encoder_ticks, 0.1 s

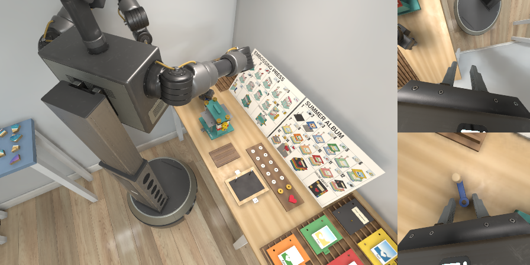R joints 74 22 -124 100 -47 -42 -16, 493 -179 17, 37 -1 -93, -4 -100 0, 40. L joints 115 1 -114 134 -56 3 -115, 330 60 277, 0 0 -100, -44 90 0, 32. Torso joints 854. Base. Camera -341 -548 1027, 48 26 -84, 42 -91 -4
2893,2294,641,3181,1518,1573,1870,40,3358,2058,756,3573,1406,2086,742,32,854,0,0,2048

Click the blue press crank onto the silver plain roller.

2891,2294,641,3179,1522,1573,1866,40,3358,2058,756,3573,1406,2086,741,32,854,0,0,2048
